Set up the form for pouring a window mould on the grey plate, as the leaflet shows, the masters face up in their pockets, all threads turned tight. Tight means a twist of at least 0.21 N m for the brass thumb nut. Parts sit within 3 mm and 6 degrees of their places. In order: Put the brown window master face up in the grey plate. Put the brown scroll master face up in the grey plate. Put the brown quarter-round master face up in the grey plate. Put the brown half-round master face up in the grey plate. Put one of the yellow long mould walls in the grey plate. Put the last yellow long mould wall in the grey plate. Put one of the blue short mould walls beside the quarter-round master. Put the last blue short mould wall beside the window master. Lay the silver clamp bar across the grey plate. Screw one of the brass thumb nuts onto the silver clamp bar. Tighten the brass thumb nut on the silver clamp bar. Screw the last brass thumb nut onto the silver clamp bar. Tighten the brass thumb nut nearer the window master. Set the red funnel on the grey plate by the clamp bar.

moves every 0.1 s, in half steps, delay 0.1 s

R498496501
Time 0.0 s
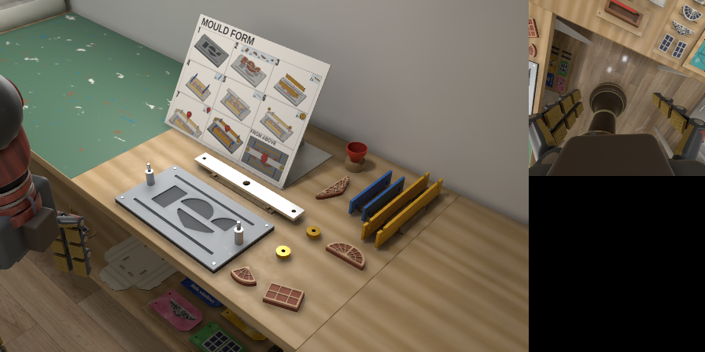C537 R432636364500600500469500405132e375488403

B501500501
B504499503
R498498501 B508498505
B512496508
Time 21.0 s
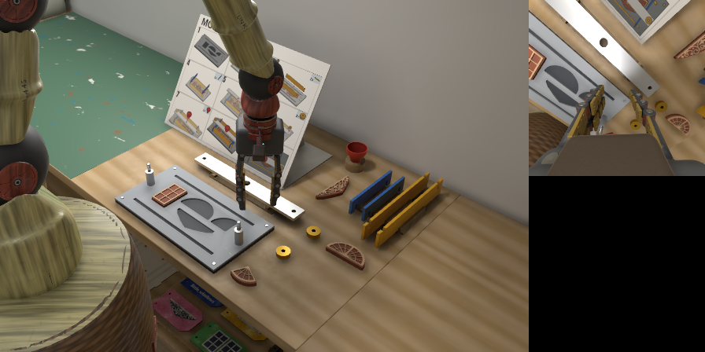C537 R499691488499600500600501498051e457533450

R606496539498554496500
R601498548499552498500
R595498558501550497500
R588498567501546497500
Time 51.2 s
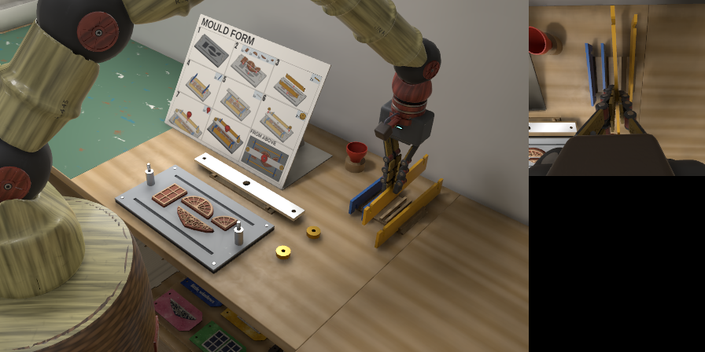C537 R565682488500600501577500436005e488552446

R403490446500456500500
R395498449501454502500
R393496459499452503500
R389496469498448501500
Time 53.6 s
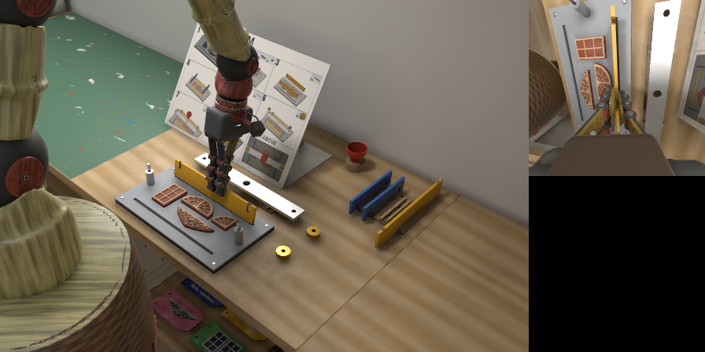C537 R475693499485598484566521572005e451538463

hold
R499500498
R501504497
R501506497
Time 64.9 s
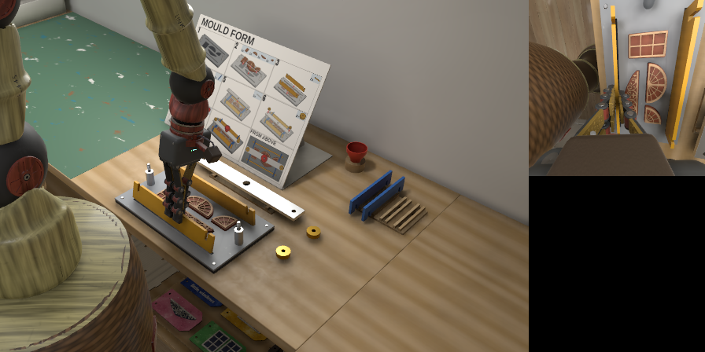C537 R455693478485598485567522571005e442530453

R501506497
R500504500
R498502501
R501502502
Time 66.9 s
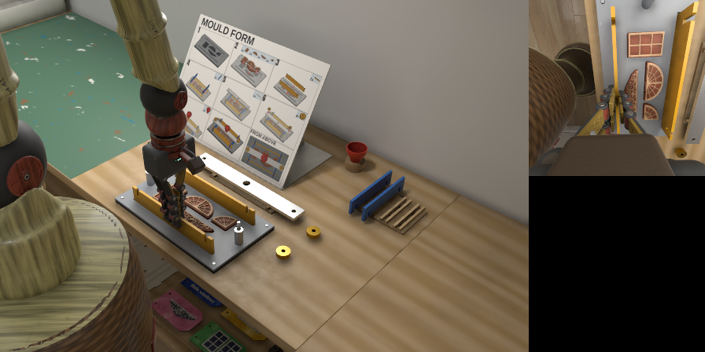C537 R454695477500600500568500573005e436528447

hold
hold
hold
hold
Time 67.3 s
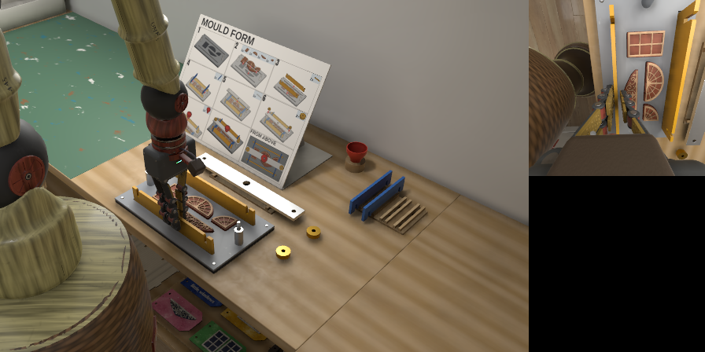C537 R454696477500600500568500573013e436528448

hold
hold
hold
hold
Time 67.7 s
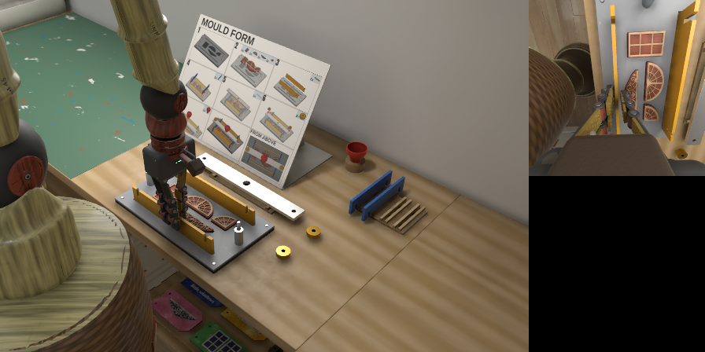C537 R454696477500600500568500573013e436528447

hold
hold
hold
hold
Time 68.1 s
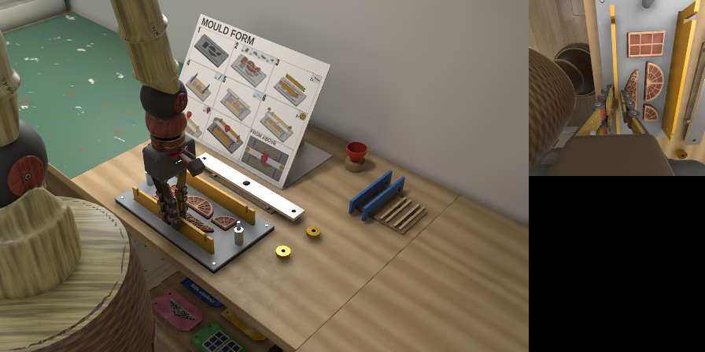C537 R454696477500600500568500573013e436528447

hold
R499486498
R499472498
R504450498500502500500
R511436499500506500507
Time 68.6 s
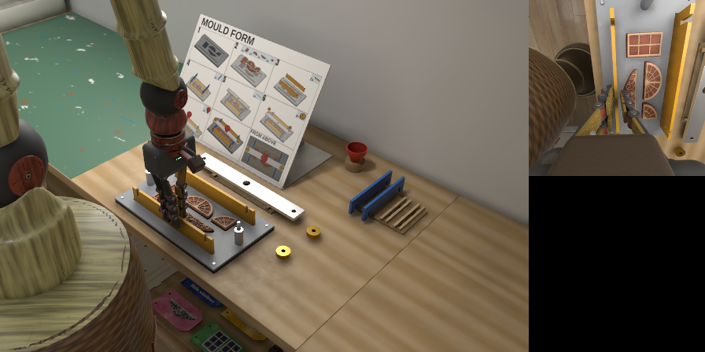C537 R454693477500600501568500573013e435526445

R539440509500516500500
R568458513498528501500
R595478520498538501500
R612492524500546500500
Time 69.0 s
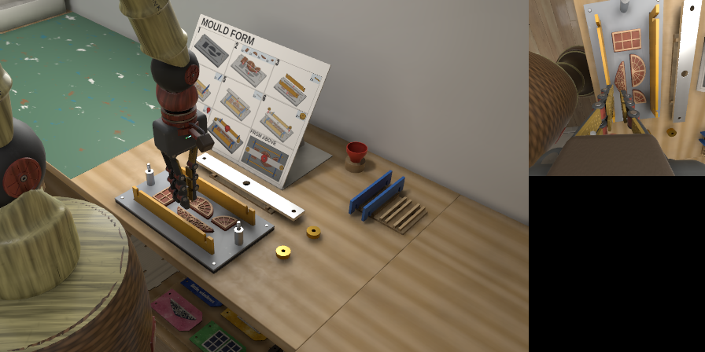C537 R463681478500600501576500565013e434521439

R616498522500548500500
R617496521499548498500
R616496522498548496500
R616498522499550498500
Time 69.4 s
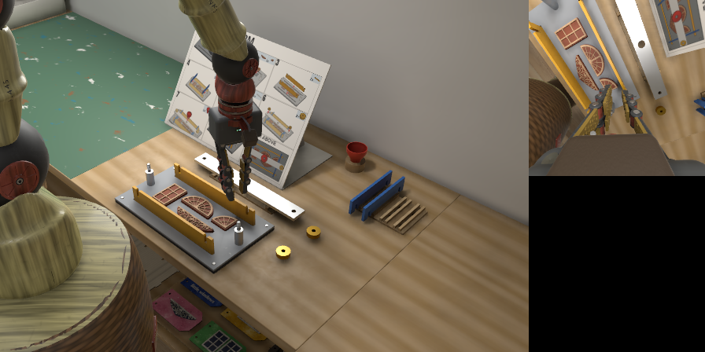C537 R488681484499600500594501535020e447525442

R618498523501550497500
R618498523501548497500
R616498522499548498500
R616498524498550496500
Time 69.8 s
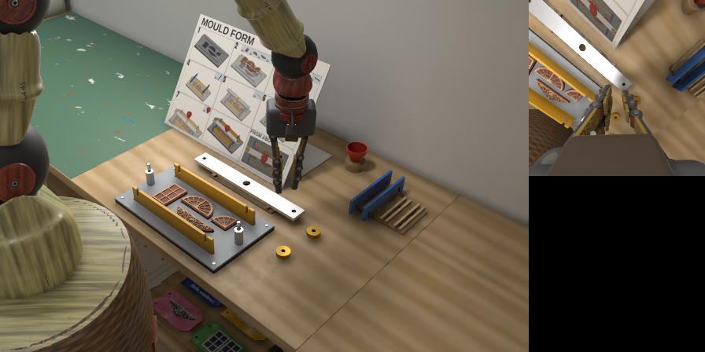C537 R514681489499600500600501498020e461532446

R616498524500548496500
R616496522501548497500
R616496522501548497500
R616498522501548497500
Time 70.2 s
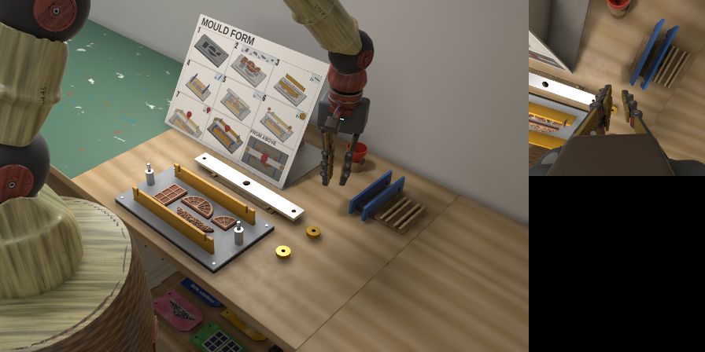C537 R540681494499600500593501462020e475542449

R601508520501542497500
R582516515501534497500
R549520511501522497500
R522516505501510497500
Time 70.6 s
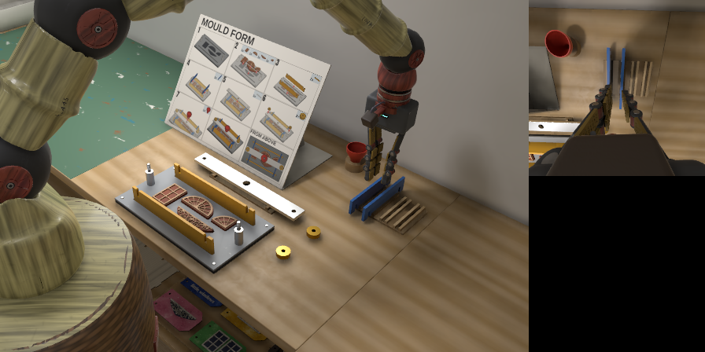C537 R563683498499600500576501435020e488556452

R504508500501504497500
hold
hold
R499496498
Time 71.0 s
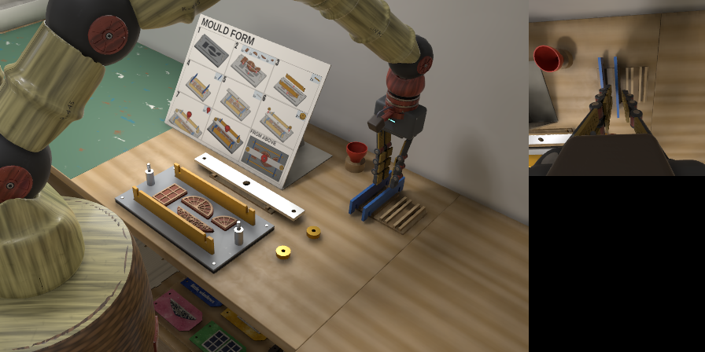C537 R566686499500600500572500431020e490559453

R499498498
R497506497
R497514497
R496522495
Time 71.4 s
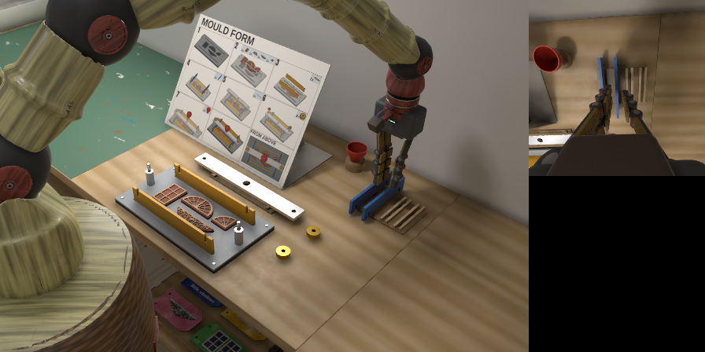C537 R566687499500600500572500431020e490560453

R496526495
R496526495
R497520499
R499514498
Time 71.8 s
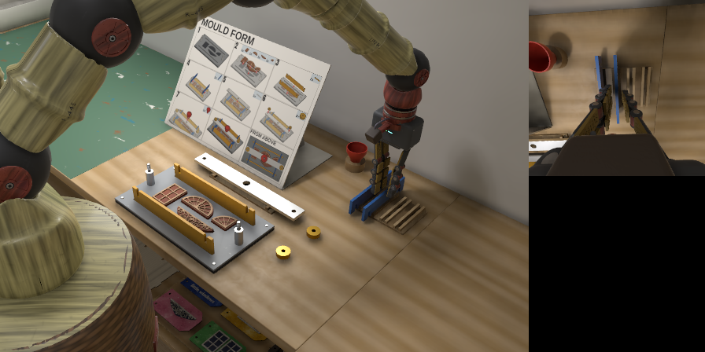C537 R566693499500600500572500431020e491563454

R497510497500500500480
R497504497
R497500499
R499498498
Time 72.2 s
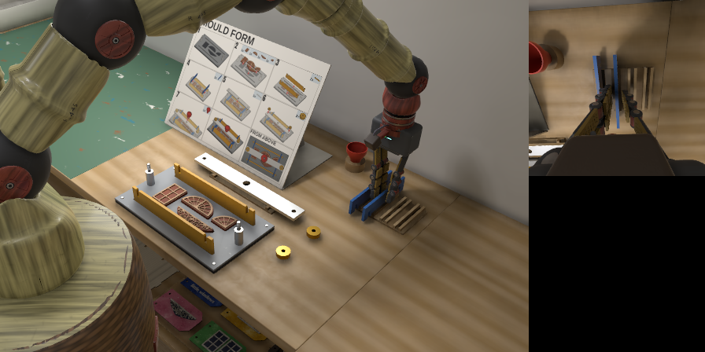C537 R566696499500600500572500431020e492565454

hold
hold
hold
hold
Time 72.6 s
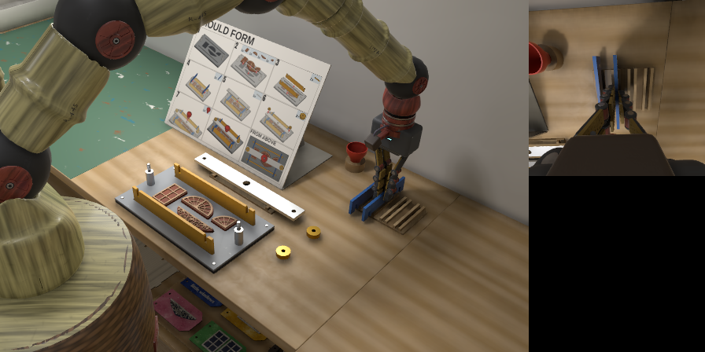C537 R566696499500600500572500431005e492565455

hold
hold
hold
R497494497
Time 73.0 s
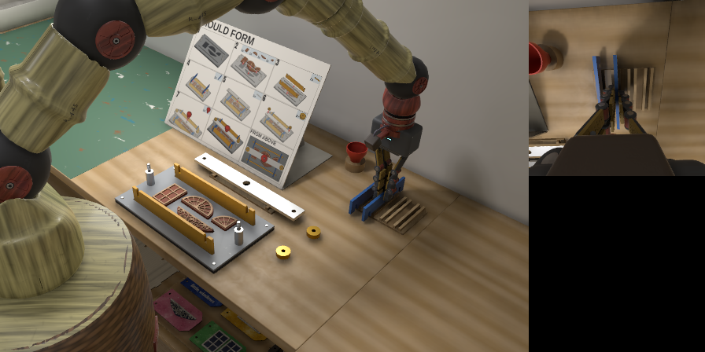C537 R566696499500600500572500431005e492565455

hold
hold
hold
R497486499
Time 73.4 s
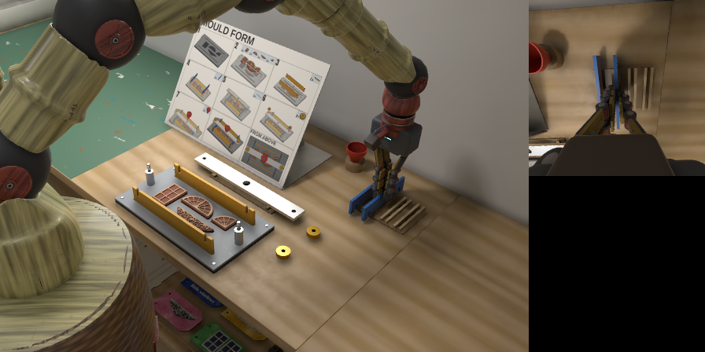C537 R565696499500600500572500431005e492565454

R497476499
R499472498
R497470497
R491450495
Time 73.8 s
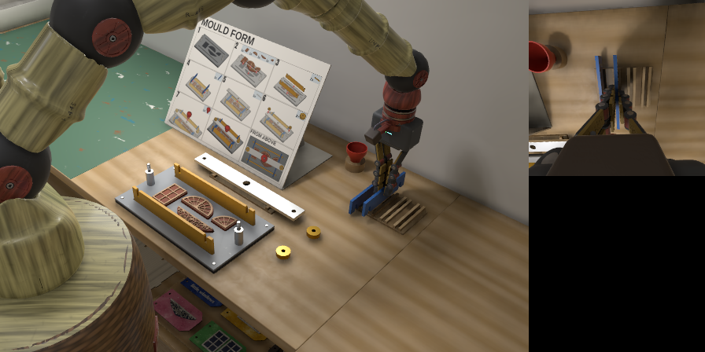C537 R565692499500600500572500431005e491563454

R481430491
R455424483
R427432476
R407444470
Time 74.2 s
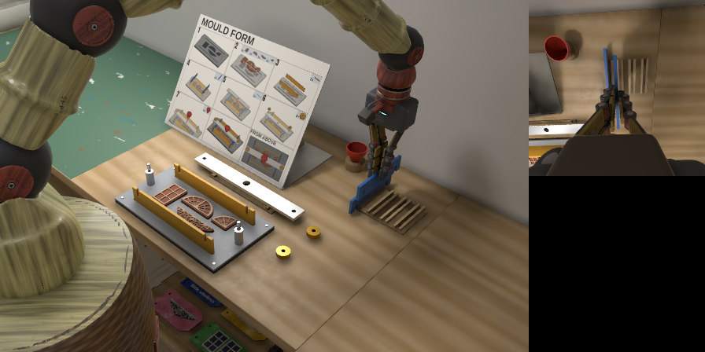C537 R559679496500600500572500431005e485552451

R396458466
R389474465
R387486464499498503500
R386492462
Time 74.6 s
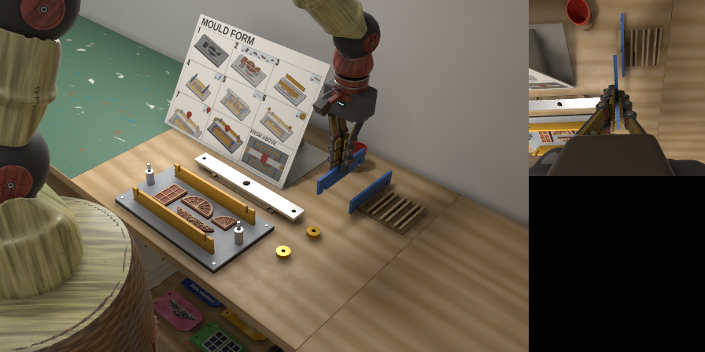C537 R536671490501600501573500431005e470536445

R384496463
R383498461
R383500461
R386504462
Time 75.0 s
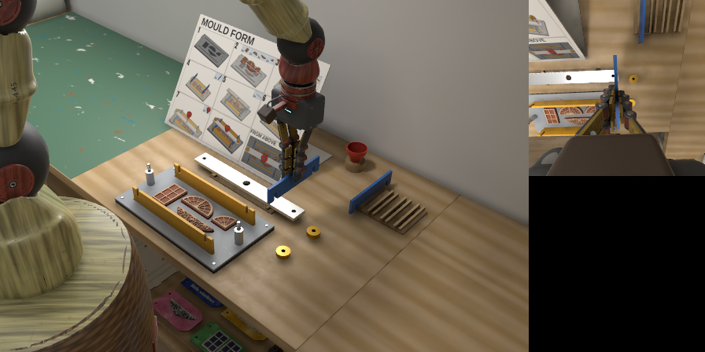C537 R511671482501600501573500432005e456526439

R389512463
R396522464
R407532470
R433540478e496506515
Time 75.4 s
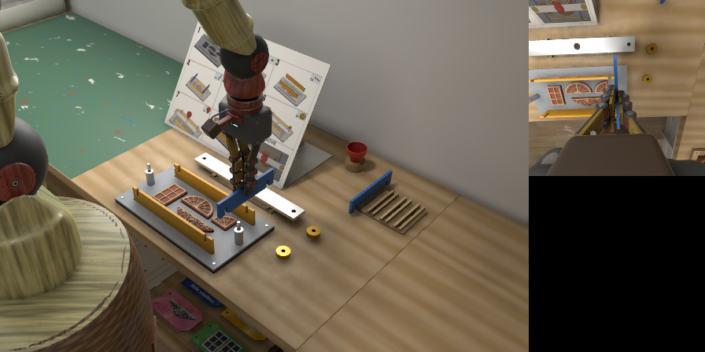C537 R488675475501600500573500432005e443521435

R460542485e513512525
R483532492500500500500
R494518496
hold
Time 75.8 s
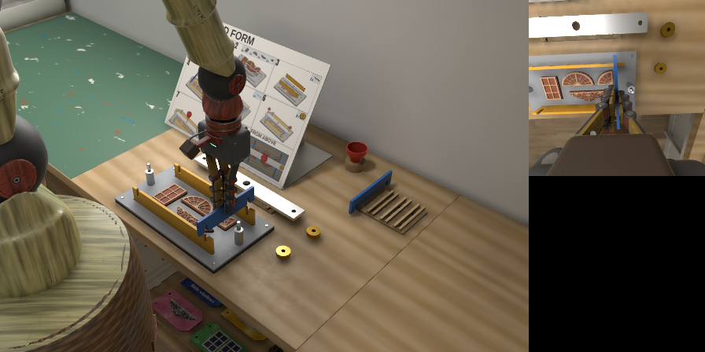C537 R480684472500600500573500432005e444523438

hold
R499496498
hold
hold
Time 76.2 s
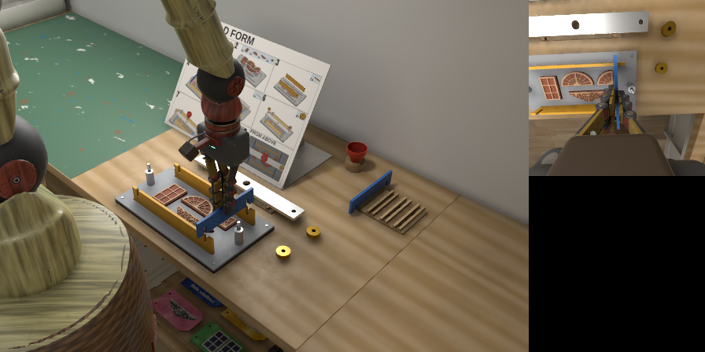C537 R480684472500600500573500432005e444523438

hold
hold
R499496498
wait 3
R498502496
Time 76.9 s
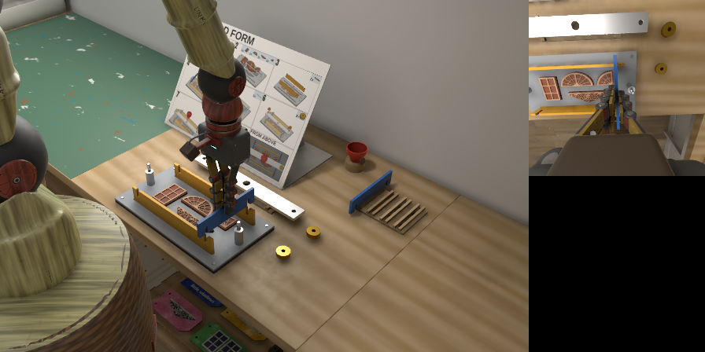C537 R481684473500600500573500432005e444523438

R498506495
R497512497
R497518499
R499520498
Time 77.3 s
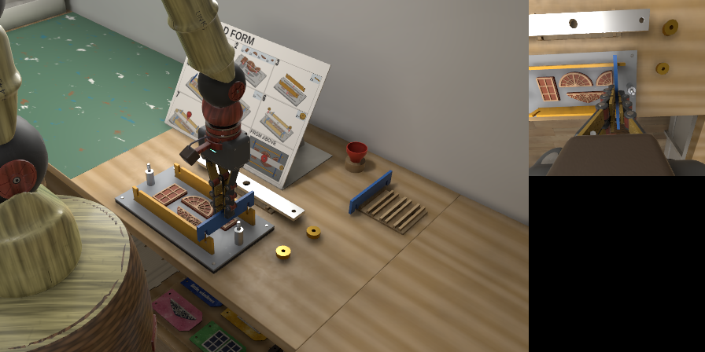C537 R480687472500600500573500432005e446524439

R498520496
R497520497
R497520497
R499516498
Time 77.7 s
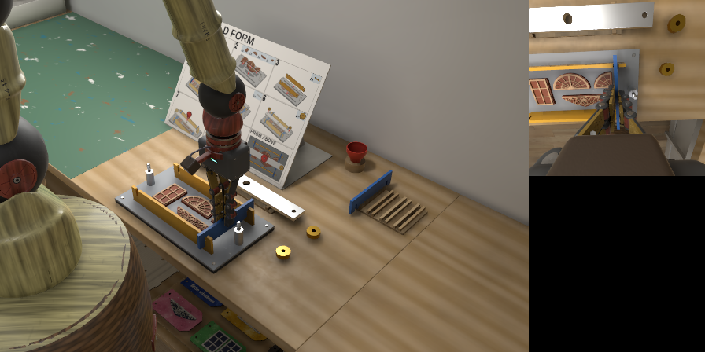C537 R480692472500600500573500432005e449527442

R499514498
hold
hold
hold
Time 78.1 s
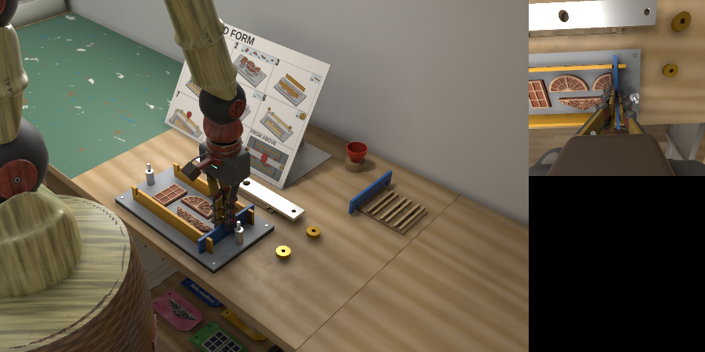C537 R481695472500600500573500432005e450530444

hold
R499498498500500500510
R499498498500500500507
hold
hold
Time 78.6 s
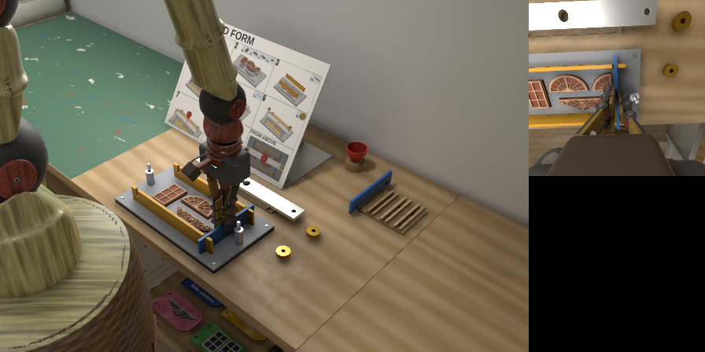C537 R480695472500600500573500432005e451530444

hold
hold
hold
hold
R497486497
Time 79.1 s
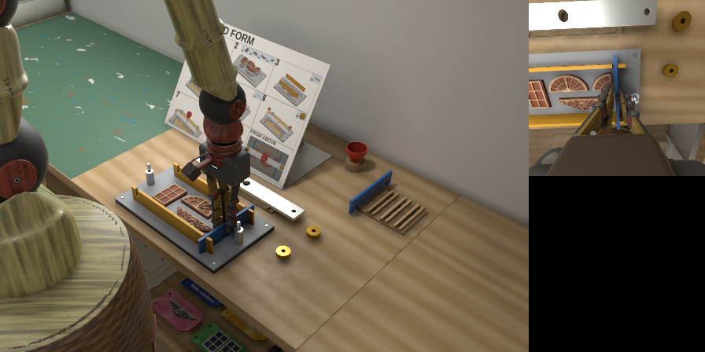C537 R480695472500600500573500432013e451530444

R499472498
R507452506
R516438515500500500507
R538438535
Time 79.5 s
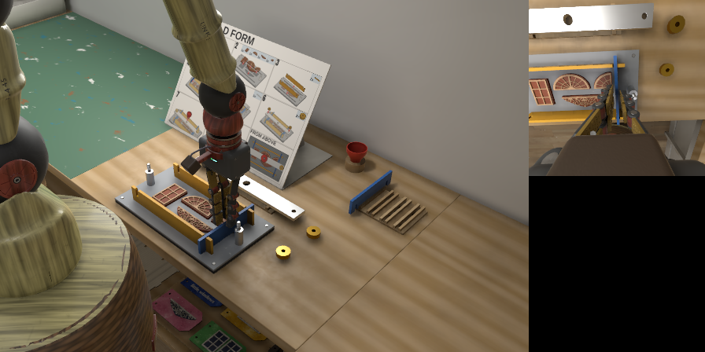C537 R481690473500600500573500432013e448527441

R559450552
R578466565
R589476569
R595486564
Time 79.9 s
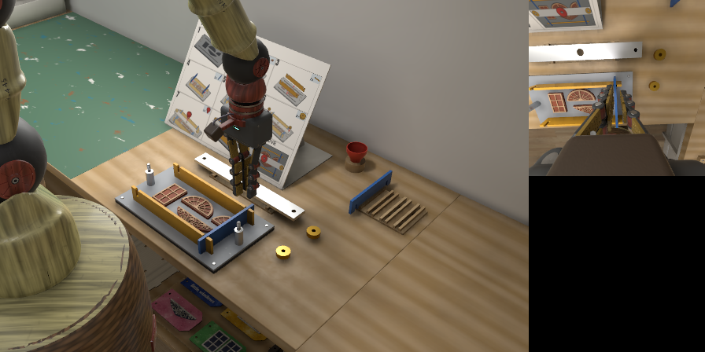C537 R493679483500600500573500432014e449525442

R599490558
R603494552
R608496543
R611498535
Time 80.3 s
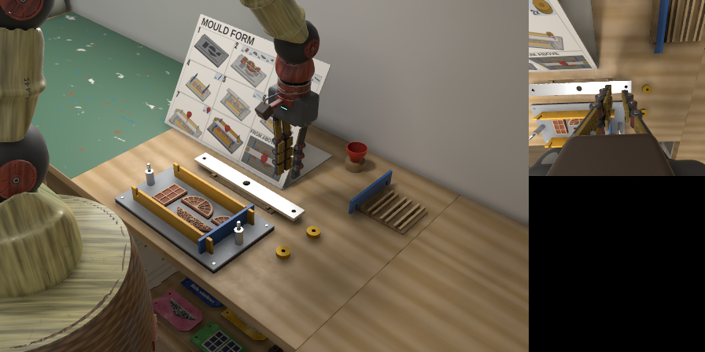C537 R515677497499600499573500432020e461532450

R612500528
R613504521
R613510512
R600518507501502497500
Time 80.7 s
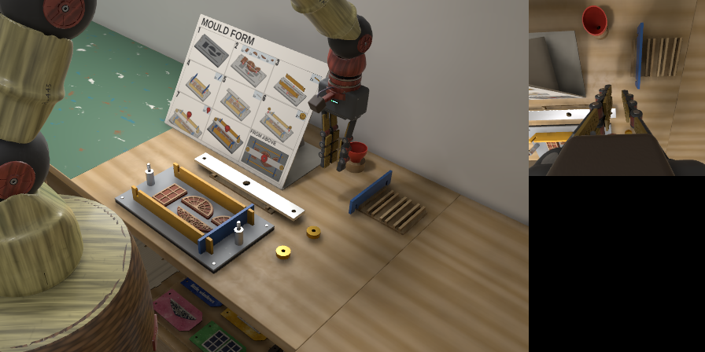C537 R541678504499600499573500432020e475544454

R581526505
R551528501
R522522499
R504510498
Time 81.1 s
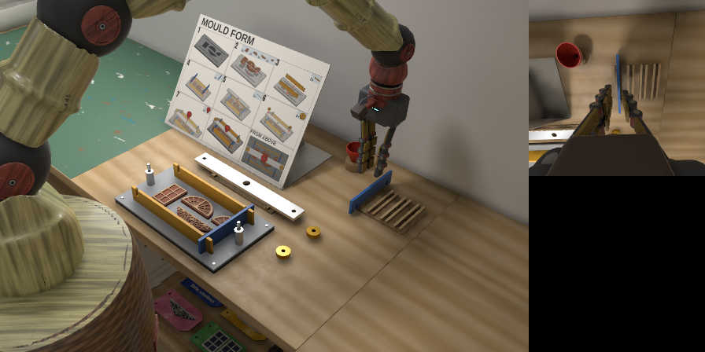C537 R559684505499600499572500431020e486556456

hold
hold
hold
R498506496
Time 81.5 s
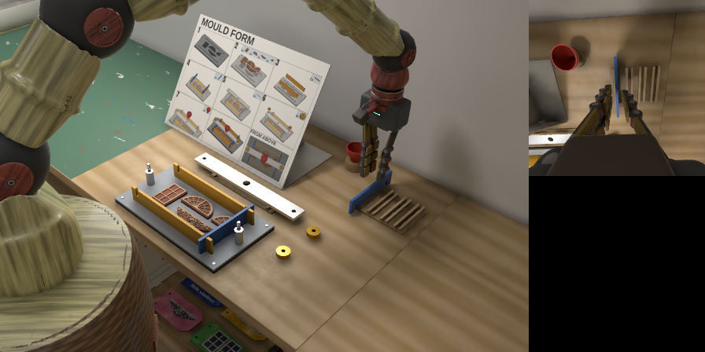C537 R560686505500600500572500431020e487557457

R497516497
R496524495
R496526495
R496524495
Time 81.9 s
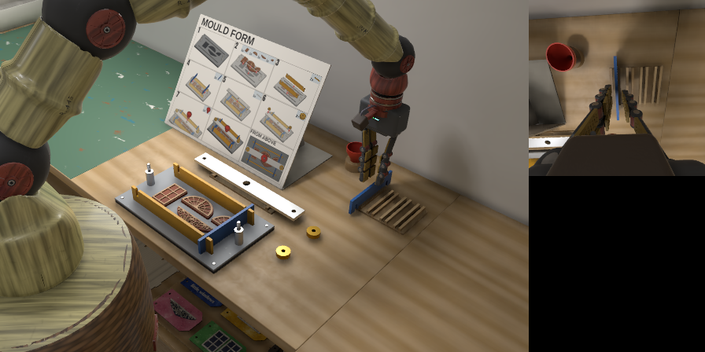C537 R560689505500600500572500431020e488559457

R497520497
R497514499
R497510499502500499480
R499504498
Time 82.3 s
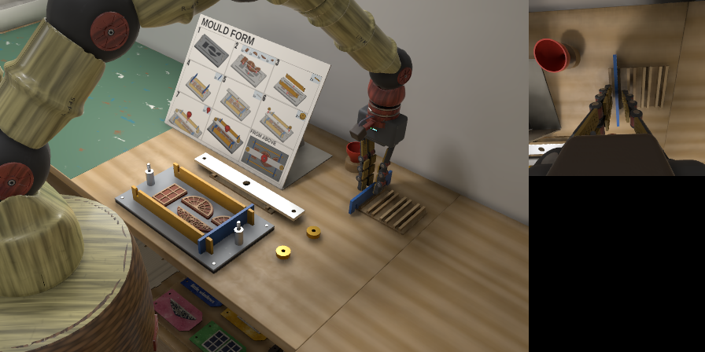C537 R559695505500600500572500431020e489562458

R498500496
R499498498500500500500
hold
hold
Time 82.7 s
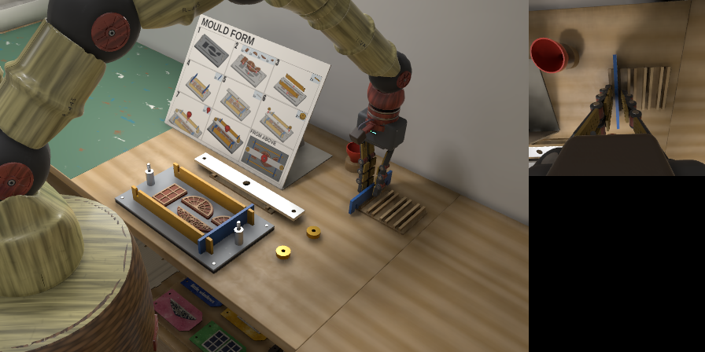C537 R559696505500600500572500431015e489563458

hold
hold
hold
hold
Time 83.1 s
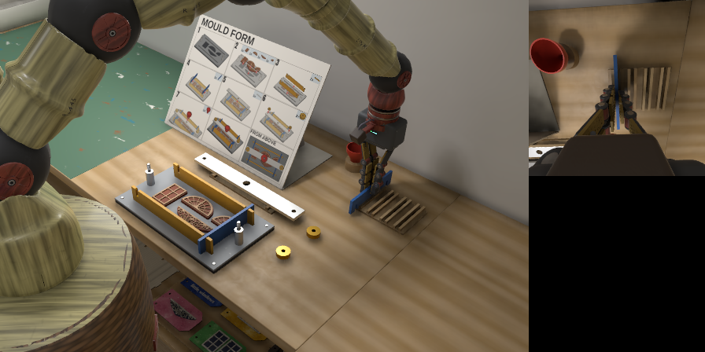C537 R559696505500600500573500431005e489563458

hold
R497494497
hold
hold
